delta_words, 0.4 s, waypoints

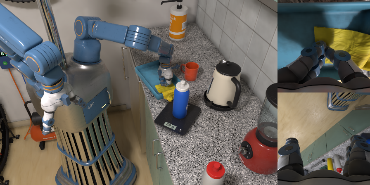R -262 563 536, 0 100 0, 56 0 83, 115, tips 0 -72 116, 15 70 117, -15 70 117. L 126 898 1090, 3 100 -5, 45 -5 -89, 0, tips 0 8 115, 16 -4 118, -16 -4 118. Camera 1826, -2 66 75, 100 3 0

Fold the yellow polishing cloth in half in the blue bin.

R right 0 L left 2 down 1 away 3 tipleft 1t500491496i499505497m501505497
